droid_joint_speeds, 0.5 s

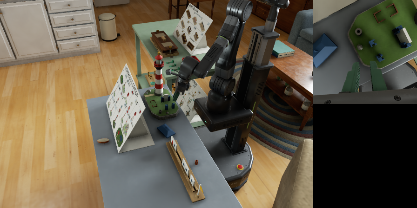R joints -27 3 119 -17 49 61, 379 39 878, 26 -12 -96, -39 -92 1, 18. Torso joints 299. Base. Camera 813 1058 1739, -24 -74 -63, -95 31 -1

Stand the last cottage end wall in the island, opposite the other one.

[-0.54, 0.36, -0.38, 0.09, 0.31, 1.07, 0.84, 0.000, 0.000, 0.000, 0.000]
